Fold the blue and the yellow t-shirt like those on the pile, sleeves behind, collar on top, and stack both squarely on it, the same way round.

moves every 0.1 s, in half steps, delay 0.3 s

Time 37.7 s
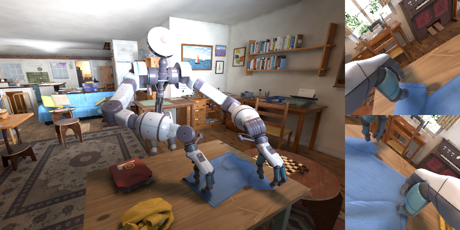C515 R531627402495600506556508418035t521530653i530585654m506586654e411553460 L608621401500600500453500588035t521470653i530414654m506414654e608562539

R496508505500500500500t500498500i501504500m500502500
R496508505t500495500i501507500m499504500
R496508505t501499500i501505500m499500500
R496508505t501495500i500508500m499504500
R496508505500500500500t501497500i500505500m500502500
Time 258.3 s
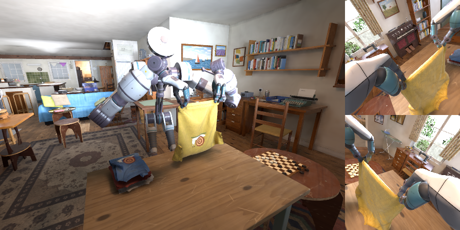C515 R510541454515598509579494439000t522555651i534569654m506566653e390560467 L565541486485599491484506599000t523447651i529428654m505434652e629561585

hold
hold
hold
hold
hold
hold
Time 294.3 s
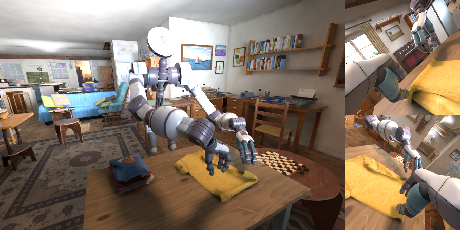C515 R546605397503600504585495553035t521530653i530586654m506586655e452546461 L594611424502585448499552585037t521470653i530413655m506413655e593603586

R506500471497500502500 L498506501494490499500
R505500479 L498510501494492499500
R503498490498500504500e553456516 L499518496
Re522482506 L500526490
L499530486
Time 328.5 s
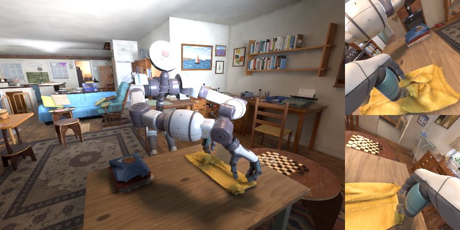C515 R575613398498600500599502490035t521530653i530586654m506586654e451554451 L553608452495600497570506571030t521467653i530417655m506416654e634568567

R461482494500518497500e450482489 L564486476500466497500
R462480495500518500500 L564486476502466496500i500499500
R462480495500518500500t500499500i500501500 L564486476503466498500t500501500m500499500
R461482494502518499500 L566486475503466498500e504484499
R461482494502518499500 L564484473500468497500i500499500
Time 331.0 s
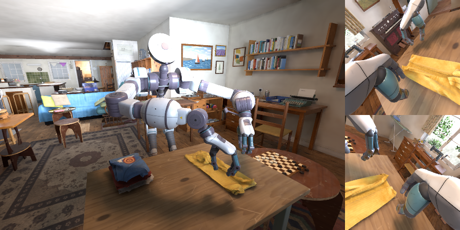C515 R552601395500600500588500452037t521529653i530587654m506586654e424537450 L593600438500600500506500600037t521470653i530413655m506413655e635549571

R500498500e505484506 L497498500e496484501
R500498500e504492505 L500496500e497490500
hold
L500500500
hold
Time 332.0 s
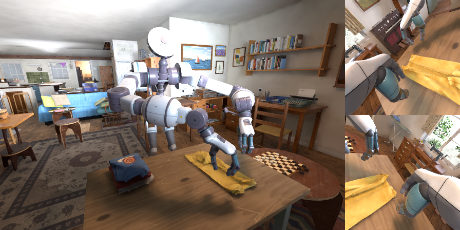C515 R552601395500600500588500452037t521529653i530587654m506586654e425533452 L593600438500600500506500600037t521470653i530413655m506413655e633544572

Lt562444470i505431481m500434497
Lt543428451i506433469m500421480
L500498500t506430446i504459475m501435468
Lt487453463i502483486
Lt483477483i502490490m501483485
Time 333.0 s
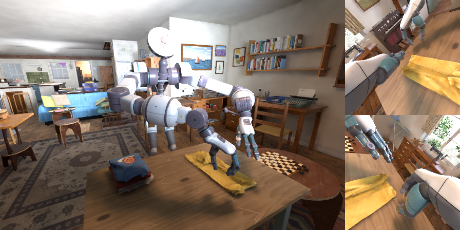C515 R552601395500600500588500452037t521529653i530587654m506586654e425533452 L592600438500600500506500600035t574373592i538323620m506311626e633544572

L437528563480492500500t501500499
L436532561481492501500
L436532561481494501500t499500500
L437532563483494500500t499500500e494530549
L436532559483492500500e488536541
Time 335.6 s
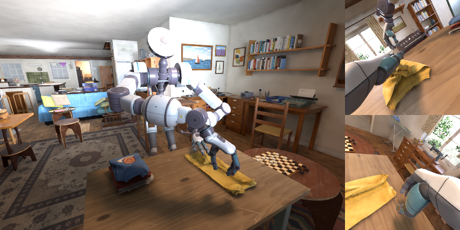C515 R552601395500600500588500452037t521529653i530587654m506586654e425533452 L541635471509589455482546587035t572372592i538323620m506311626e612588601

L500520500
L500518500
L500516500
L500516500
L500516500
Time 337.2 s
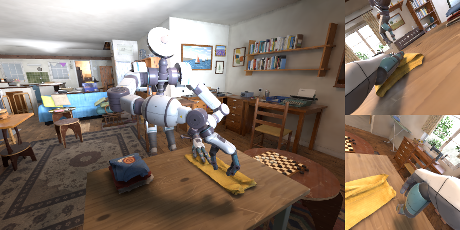C515 R552601395500600500588500452037t521529653i530587654m506586654e425532452 L541643471509590457481544588035t572372592i538323620m506311626e611589602

L555444470514502502500
L561442468515502504500
L563442467514502502500
L562444470514504502500e542434477
L562442470514502502500e540432476
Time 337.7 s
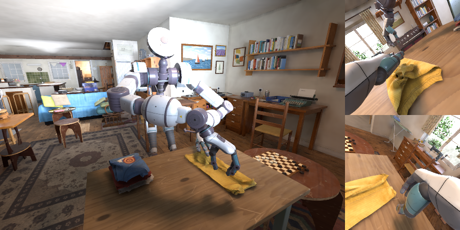C515 R552601395500600500588500452037t521529653i530587654m506586654e425533452 L548630468508592462482539590035t572372592i538323620m506311626e618581598

L563442467514502502500
L548454475510502503500
L522478489
L504496499501500502500
hold
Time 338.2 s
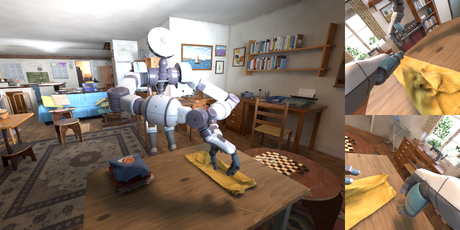C515 R552600395500600500588500452037t521529653i530587654m506586654e425532452 L566614459505597475484526595035t572372592i538323620m506311626e629562591

hold
Lt504502501i499502502
Lt522523514i497512513m500508508
Lt526557537i495526524m500524519
Lt501592554i494537528m500542525
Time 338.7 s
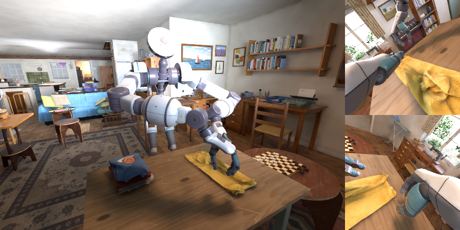C515 R552601395500600500588500452037t521529653i530587654m506586654e425533452 L567612459504597476484525596035t573373592i538323620m506311626e630561591

Lt448610550i495536521m500541519
Lt430589528m500536510
Lt446552507m500519504
Lt476525496m500510501
Lt491510497i500496499
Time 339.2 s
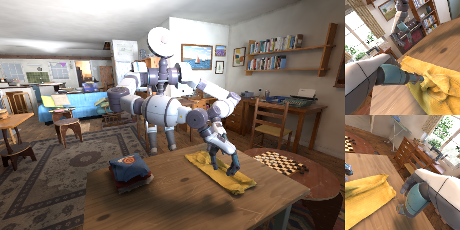C515 R552601395500600500588500452037t521529653i530587654m506586654e425533452 L567612459504597476484525596104t552490656i530371654m506360653e630561591

R503502500m500501500 L504498492503500500500t491502499i500498499m500504500
R507502500 L512496476506502501500t493499500
R509504499501500502500 L517492465507502500500t496495501i500502500m500503500
R510504497 L520492463507502500500t499495501i500497499m500501500
R509506499501502502500 L520492466506502501500t500487503i500501500m500503500
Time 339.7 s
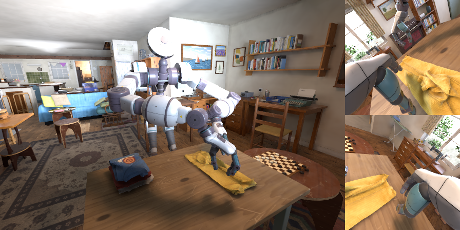C515 R553601395500600500588500452037t521529653i530587654m506587654e426533452 L568612457503597477484523596118t523512652i530376655m506372654e630561589

R509504499 L520492466506502501500t499497500i500495498
R509504499 L519490464506502501500t500497499i500498498m500505500
R509504499 L519492464508502501500t500500499i500495498m500505500e501486467
R509504499501502502500t500499500i500501500 L520492466508502501500t500497499i500499498m500505500
R509504499 L520492463506502501500i500502498m500505500
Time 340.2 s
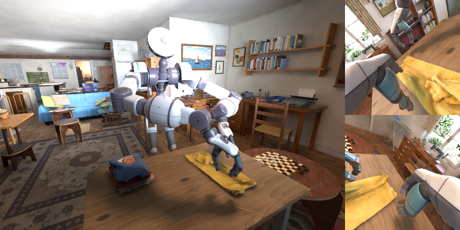C515 R555602394499600501588501452037t521529653i530587654m506587654e429533453 L573610447503599483486517598105t521504654i530381657m506376654e629559581

R509502499 L520490463506502501500t500495500m500505500
R509504499498500501500 L520492466506502501500i500501499m500505500
R510504500m500501500 L519490464506502501500t500495500i500502499m500505500
R510504500501502502500 L519492464507502500500i500504500m500505500
R509504499 L520490463507502500500t500495500i500504500m500505500
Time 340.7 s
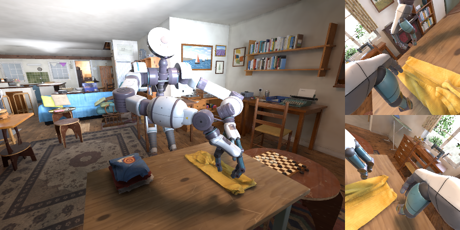C515 R557603394498600502587502451038t521529653i530588654m506587654e432533453 L579608438501600490488510599095t522499653i530384655m506384654e628557573

R508504497 L520492466506502501500t500496500i500505500m499505500
R510508500t500499500 L517496465506502501500t500495500i500504500m499505500e492488469
R512510499500502503500 L514504468506502501500t500496500i500504500m500505500
R513512498 L511508467504500499500t500495500i500505500m500505500
R516514498502502503500 L510516470504500499500t500496500i500505500m500505500
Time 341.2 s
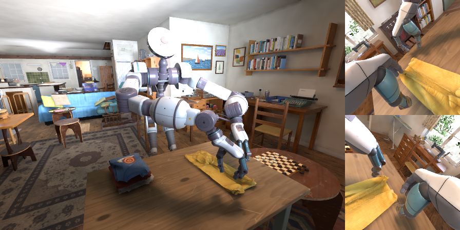C515 R560604394497600502587503450039t521529653i530588654m506588654e436534453 L584606429500600497490503599081t522492653i530390655m506391654e626555564

R515514497i500501500m500501500 L514512468504500499500t500495500i500505500m500505500
R515510497501500502500 L511510467506500501500t500496500i500505500m500504500
R510514497500502503500 L511510467506500501500t500496500i500505500m500505500
R513512498500502503500 L509512469504500499500t500496500i500505500m500504500
R513514498501502502500t500499500 L512512469504498499500t500496500i500505500m500505500
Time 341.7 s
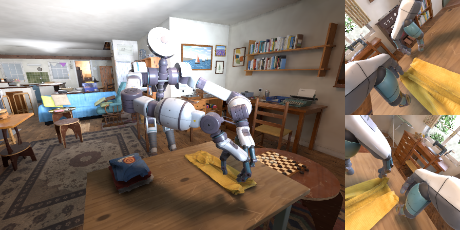C515 R564608393495600504586506449040t521528653i530588654m506589654e443535455 L587609421500600502490498599068t522486653i530397655m506399654e622555555

R516512498501502502500 L511510467504500499500t500496500i500505500m500504500
R513512498 L511510467503500500500t500496500i500505500m500505500
R514512499501500502500 L509512469503500500500t500496500i500505500m500504500
R512514496502502503500i500501500 L512512469504500499500t500496500i500505500m500505500e484492467
R516514498 L511510467506500501500t500496500i500505500
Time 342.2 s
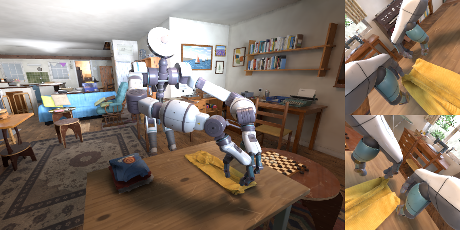C515 R567611393493600505585508448041t521527653i530589654m506589654e449536456 L590612412499600507490493599055t522480653i529405655m506405654e617555546

R510518497500500503500e524500505 L510514476t500496500
R504526499e515504504 L503526488502500499500t500499500
R503530500 L502530499t500492499i500506499m500504499
R500532500 L498532501t499500500i501500500m500501500
R500528500 L500528500t500498500i500502500m500501500
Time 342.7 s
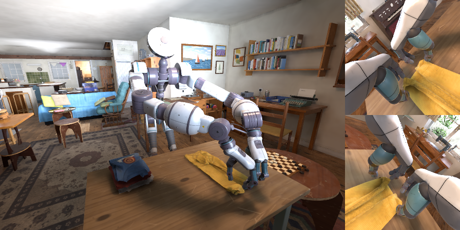C515 R570616392491599506584511447041t521527653i530590654m506589654e455538458 L592616406499599511490489599044t522475653i529411655m506410654e613555539

R500524500 L500526500t500502501i500497501m500498501
R499522498 L500522500i500498500
R500520500 L500520500m500499500
R501520502 L500518500
R501520502 L500520500
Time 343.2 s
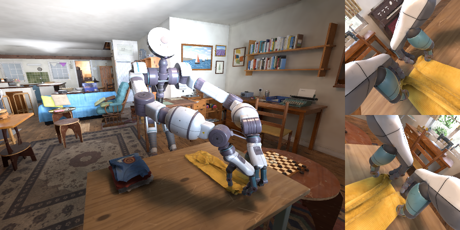C515 R570623392491599506584511447041t521527653i530590654m506589654e457542460 L592624406499599511490489599042t521473653i530412655m506411655e611558539

R500516500 L501516502
hold
L501506502
hold
hold
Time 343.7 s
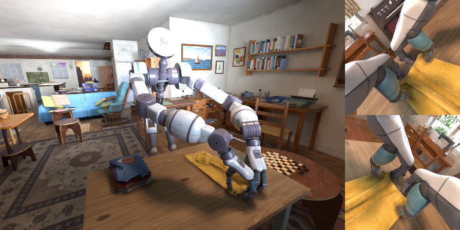C515 R570627393491599506584511447041t521527653i530589654m506589654e459544461 L592627406499599510490490599042t521474654i530411654m506411654e610560539

hold
hold
Li500499501
hold
Ri500499501
hold
hold
Li500498500
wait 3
R498504501498500497500i500500499 L500508503497500500500
R498506501494500492500 L500508503492500499500
R496506501495500489500i500501499 L501508504490500500500
R497504502496500491500i500501500 L498508504490500500500
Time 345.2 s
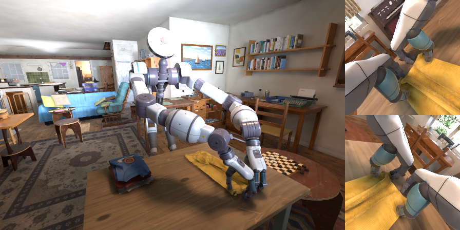C515 R570627393492600505584510447041t521527653i530589655m506589654e457544461 L592627406499600509490491599042t521474654i530411655m506411654e611560540

R498502501496500495500
Li500498500
Rt501499500 L500506500500500500500t500500499
Rt501500500i500499500m500499500 Lt500498499i500501500m500502500
Rt501503500i500498500 Lt501494499i500503500m500501500
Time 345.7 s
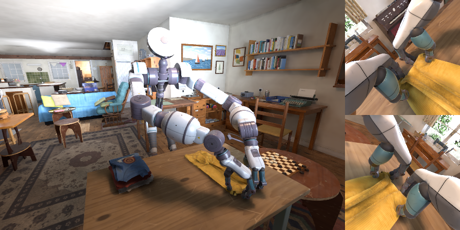C515 R570628393498600501585502447041t521527653i530590654m506589654e451546460 L592627406500600502490498599043t521474654i530410655m506411654e612562544

Rt501512498i500493499m500496499 L500506503t501487498i500508499m500503499
R500502500t502521495i500487497m500494498 Lt502480496i500512497m500505498
Rt502520495i500487497m500493498 Lt501482496i500512497m500506498
R500502500t501509498i500494499m500496499 Lt500491498i500505499m500504499
Rt500499501i500500501m500498500 Lt500500501i500500501m500501501
Rt499494502i500504501m500501501 Lt499505502i500498501
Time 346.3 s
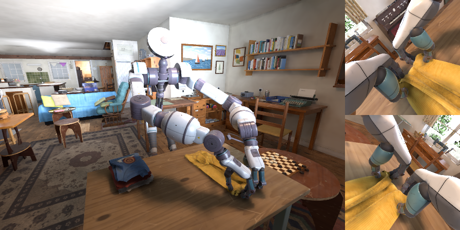C515 R570628393498600501585502447026t522537651i530583653m506585653e451546460 L592628406500600501490499599027t522463651i530417653m506414653e612562544

Rt499490504i500505502m500502502 Lt499509502i500497501m500499501
R498502501t499488504i500506502 L500502503t499511503i500496502m500499501
R500502503t499492502i500503501 Lt499508502i500497501m500500501
Rt500500501i500500501 L500502503t500502501
Rt501506499i500496499m500498499 L498504501t500495499i500503499m500502499
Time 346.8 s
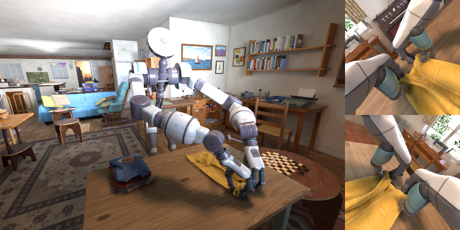C515 R570628393498600501585502447022t522540652i530581654m506583654e451546459 L592628406500600502490498599021t522460651i530419653m506417654e612562544

R500502500 Lt501493499i500505499m500502499
Ri500497499m500498500 Lt501492499i500505499m500503499
R500502500t500506499i500496499m500498500 L500504500t502487497i500508498m500504499
Rt501509498i500494499m500497500 Lt502480493i500512496m500507498
R500502503t502517495i500489497m500494498 L498502501t502480493i500513496m500507498
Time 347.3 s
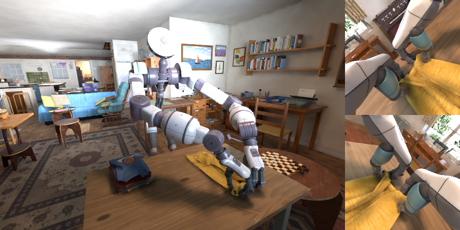C515 R569628393498600501585502447020t522540652i530580654m506582653e451546459 L591628407500600502490498599020t522460652i530420654m506418654e612562544

Rt502521492i500486496m501492497 L498502501t501482493i499513496m500507498
Rm501492498
R498502501t501513495i499490497m500495499e499494498 L500500503t501484494
R498502501t502517494i499487496m500495499 Lt502481492i500515495m501506498
Rt501516494 Lt502482493
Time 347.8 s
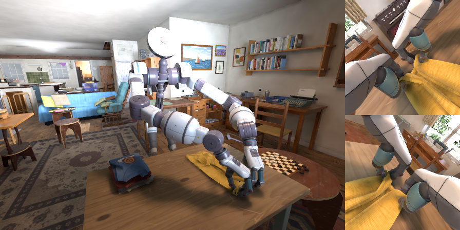C515 R569628394498600501585502447003t523551650i530574653m506575652e450546459 L591628407500600502490498599004t523450650i530425653m506425652e613562544

Rt501514495i500488496m500496499 Lt501484494i500515496m500505499
R498502501t501515495i499487496m500495499 L498502501t502478491i500518494m500507498
R500502503t501514495
Rt502523490i499481493m501492497 Lt502474488i500520492m501508497
R498502501 L498502501i499521492
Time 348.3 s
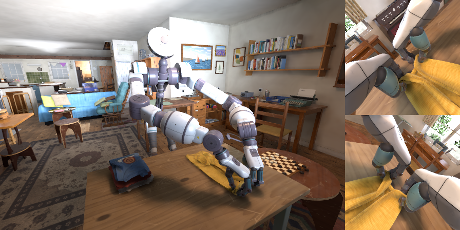C515 R569628394499600501585502447002t523551650i530574653m506573653e450545459 L591628408500600502490498599004t523450650i530425653m506426652e613562545

Rt503524489i500480492 Lt502474488m500508497
Rt503526488i500479492m500491496
R498502501 L500502503t502473488i499521492m500508497
Rt503527488 Li499522492m501509497
Ri499478491
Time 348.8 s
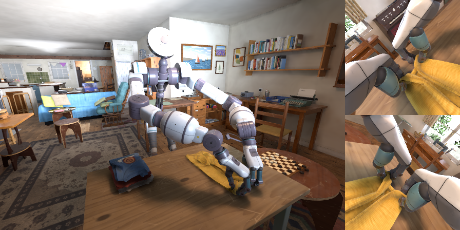C515 R569628395498600501585502447001t523552651i529574654m506573653e449545459 L591628408500600502490498599003t523450651i530426654m506428653e613562545

Rt503527487m501491496 Lt503472487
Rt503527487 L500504500t503471487i501523491m500509496
hold
R501500502 L500502500
R500490503499500498500 L498490501499500498500m501510496
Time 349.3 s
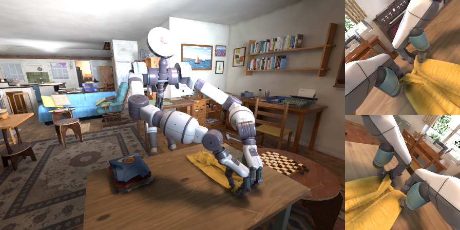C515 R569628395498600501585502447000t523552651i530574654m506572653e449545459 L590628408500600501490498599002t523450651i528426654m506428653e613562545

R498478501498500497500 L498478501496500498500e511488505
R497468502496500498500 L500468503496500498500
R498464504496500498500 L498466504496500498500t502470486
R497464507495500496500 L497464507495500496500
R495462506495500496500 L496462508495500496500
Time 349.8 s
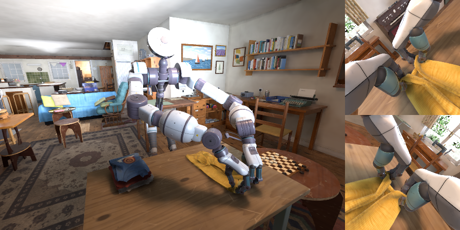C515 R568624395500600499585500447000t523552651i530574654m506572653e446543457 L590624408501600500490501599002t524450651i531426654m506429654e615560546

R494458509495500496500e470476490 L494458509495500496500i498523490
R495460511495500496500e473476490 L493462510495500496500
R495476506 L497476507
R498494504
hold
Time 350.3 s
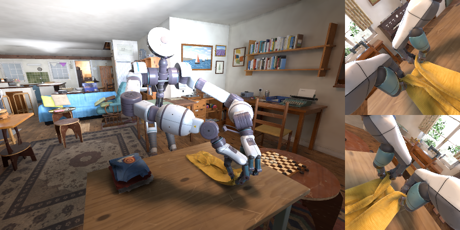C515 R567613397503600494584494447000t523552651i530574654m506572653e438538455 L589613410504600494490506599002t523449651i530426654m506429654e618558550

L499502498
hold
hold
hold
hold
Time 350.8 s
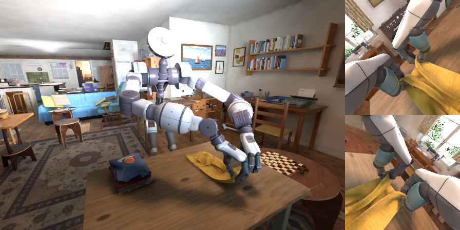C515 R567612397503600494584494447000t523552651i530574654m506572653e438538455 L589612411504600494490506599002t523449651i529426654m506429654e618558550

L500500500
hold
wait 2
R493482510496500498500 L497482512496500498500
R486464518493500493500 L491464521492500496500
R481454521490500493500 L488454528489500495500
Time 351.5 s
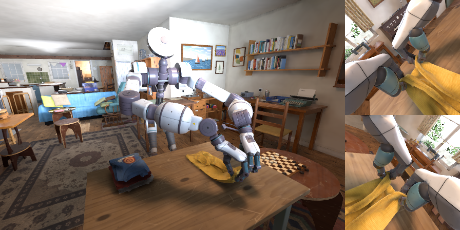C515 R567612397503600494584494447000t523552651i530574654m506572653e438538455 L589612411504600494490506599002t523449651i529426654m506429654e618558550

R480456524491498494500 L487456529489500495500
R481460529491498494500 L484462529489500495500e520490530
R479464532491500494500 L482464533491500494500
R477466534491500494500e452494498 L479466535491500494500
R477464536491500494500e453494500 L479464535490500493500
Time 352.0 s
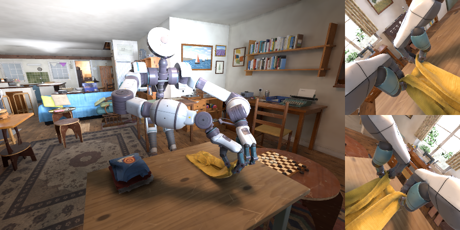C515 R564604401508599487584486448000t523552651i530574654m506572653e428536453 L586604416508599487490513599002t523449651i529426654m506429654e622557556

R475468540491500494500e452500502 L477470539490500493500
R473474542491500494500t503527487e452506505 L475472543491500494500
R473478544491500494500e454510508 L473478544491500494500
R473480544491498494500e457512509 L473478544491500494500
R471484546491498494500e455514510 L472484547491500494500
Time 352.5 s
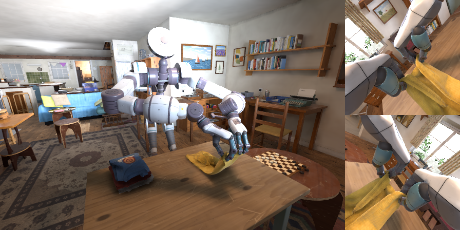C515 R557593411514596477583476449000t523552651i530574654m506572653e412536454 L580593426514596477491525597002t523449651i529426654m506428654e627555566

R469492550491500494500e457520512 L470492551491500494500
R469492552491500494500 L470492551491500494500
R469496552491500494500 L468494551491500494500
R469502552491500494500 L468502551491500494500
R468508551491500494500e461528518 L469508552490500493500
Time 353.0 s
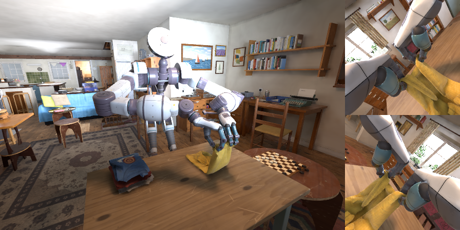C515 R550589424520593468581466452000t523552651i530574654m506572653e400541457 L573589438519593468493534594002t523449651i529426654m506428654e629557575

R469512550491500494500e464526519 L470510551490500493500e501510529
R470514551491500494500 L469512550491500494500
R472518550492500496500 L471520548493500493500
R471528548492500496500m500490496 L471528548494500495500
R471530546492498496500 L471530546492500496500
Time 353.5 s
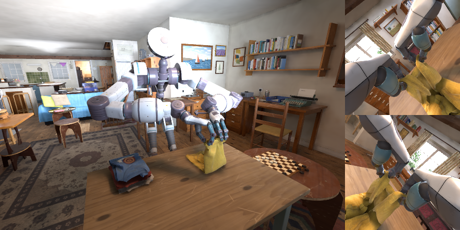C515 R542590437525588460579458455000t523553651i530574654m506572653e390549462 L565589451525588459495543590002t523449651i529426654m506428654e629560583

R471532546492500496500e470534527 L473532544492500496500
R475534540492500496500i499477491e474532526 L475534540494500495500
R478538538493500497500e478534528 L477536536494500495500
R479540535493500497500e478534531 L479540535495500496500
R480540534495500496500t504527487i501476490e478534531 L480540534495500496500
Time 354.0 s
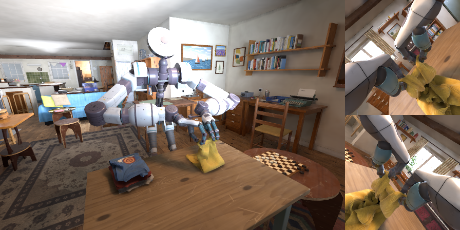C515 R534596449529584454577451459000t523553651i530574654m506571653e382559469 L557597464528584453497549587002t523449651i529426654m506428654e627567591

R483540527495500496500e480532527 L483538527495500496500
R485538523496500498500 L486538522495500496500
R488538521496500498500t503528487 L488538521496500498500e491516514
R489540518496500498500 L488540521496500498500e491514514
R487548519m501491496 L489546518e489518515
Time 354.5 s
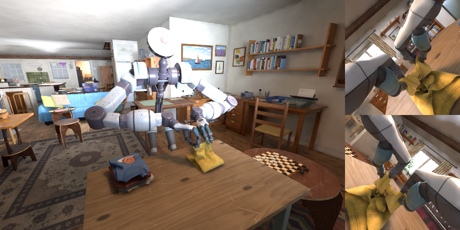C515 R529606458532580449575446462000t523553651i531573655m506571653e377568477 L552606472531580449499554584002t523449651i529426654m506428654e624573597

R487548517 L490548517e488518514
R493532510 L494534512i500524490
R498512504
hold
hold
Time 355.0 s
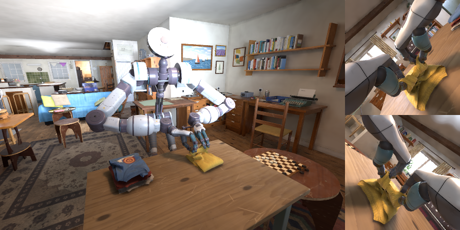C515 R526618462532579448575445463000t523553651i531574655m506571653e374574483 L549618477532579448500555583002t523449651i529426654m506428654e621577601

hold
hold
L502500499
hold
hold
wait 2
